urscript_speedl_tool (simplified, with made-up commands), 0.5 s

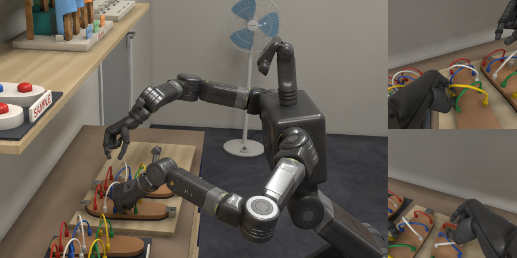R -237 760 1662, -4 88 -47, -99 0 10, 9, tips 15 30 124, 15 64 126, 6 44 74, -10 40 66, -22 39 59. L -183 851 1487, -5 91 41, 100 4 4, 0, tips 15 -38 123, 17 -57 125, 7 -45 63, -10 -43 56, -22 -42 51. Base. Camera 911, 1 37 93, 100 -3 0

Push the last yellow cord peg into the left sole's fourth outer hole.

right: speedl(in_tool([0.000, 0.000, 0.000, 0.00, 0.00, 0.00]), a=5)
right: rq_move(230)
right: set_thumb([0.000, 0.000, 0.000])
right: set_index([0.000, 0.000, 0.000])
right: set_middle([0.000, 0.000, 0.000])
right: set_ring([0.000, 0.000, 0.000])
right: set_little([0.000, 0.000, 0.000])
left: speedl(in_tool([-0.007, 0.003, 0.012, 0.00, 0.00, 0.00]), a=5)
left: rq_move(254)
left: set_thumb([0.000, 0.000, 0.000])
left: set_index([0.000, 0.000, 0.000])
left: set_middle([0.000, 0.000, 0.000])
left: set_ring([0.000, 0.000, 0.000])
left: set_little([0.000, 0.000, 0.000])
set_base([0.000, 0.000, 0.000])
